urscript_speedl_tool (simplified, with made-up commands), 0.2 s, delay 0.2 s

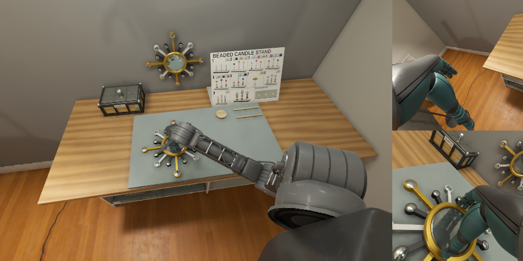R -111 707 448, -2 100 1, -46 -2 89, 96, tips 15 -10 124, 21 104 124, 4 104 125, -13 105 122. L -404 373 -38, 0 100 0, 93 0 -38, 96, tips 15 12 123, 21 -106 124, 4 -106 125, -13 -107 122. Base. Head -68 54. Camera 765, 0 81 59, 100 0 0

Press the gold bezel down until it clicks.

right: speedl(in_tool([-0.003, -0.006, 0.031, 0.00, 0.00, 0.00]), a=5)
right: rq_move(0)
right: set_thumb([0.000, 0.000, 0.000])
right: set_index([0.000, 0.000, 0.000])
right: set_middle([0.000, 0.000, 0.000])
right: set_ring([0.000, 0.000, 0.000])
left: speedl(in_tool([0.000, 0.000, 0.000, 0.00, 0.00, 0.00]), a=5)
left: rq_move(0)
left: set_thumb([0.000, 0.000, 0.000])
left: set_index([0.000, 0.000, 0.000])
left: set_middle([0.000, 0.000, 0.000])
left: set_ring([0.000, 0.000, 0.000])
set_base([0.000, 0.000, 0.00])
set_head([0.00, 0.00])
